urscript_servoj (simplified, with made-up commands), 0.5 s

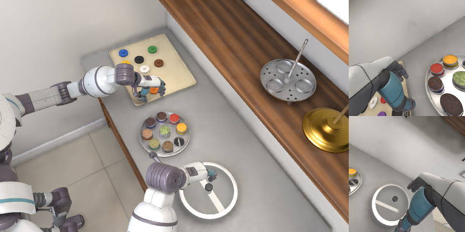R joints 88 58 -39 119 -122 93 -135, 707 -294 271, 0 0 -100, 100 0 0, 119, tips 21 -14 152, 30 130 154, 6 130 155. L joints 64 35 -23 114 26 -98 38, 753 253 114, 1 1 -100, -99 -15 -1, 68, tips 21 -14 153, 30 -102 155, 5 -102 154. Torso joints 405. Base. Camera 490 -639 1353, 21 50 -84, 92 -40 0
right: servoj([1.5402, 1.0110, -0.6798, 2.0758, -2.1341, 1.6246, -2.3613])
right: rq_move(0)
right: set_thumb([0.021, -0.014, 0.152])
right: set_index([0.030, 0.130, 0.154])
right: set_middle([0.006, 0.130, 0.155])
left: servoj([1.1181, 0.6060, -0.3979, 1.9925, 0.4525, -1.7122, 0.6582])
left: rq_move(109)
left: set_thumb([0.021, -0.014, 0.153])
left: set_index([0.030, -0.102, 0.155])
left: set_middle([0.005, -0.102, 0.154])
set_torso([0.405])
set_base([0.000, 0.000, 0.0000])

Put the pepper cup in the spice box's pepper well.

right: servoj([1.5405, 1.0108, -0.6807, 2.0740, -2.1347, 1.6249, -2.3628])
left: servoj([0.9515, 0.7354, -0.2639, 2.0413, 0.5355, -1.6141, 0.6087])
left: rq_move(108)
left: set_thumb([0.021, -0.013, 0.153])
left: set_index([0.030, -0.103, 0.155])
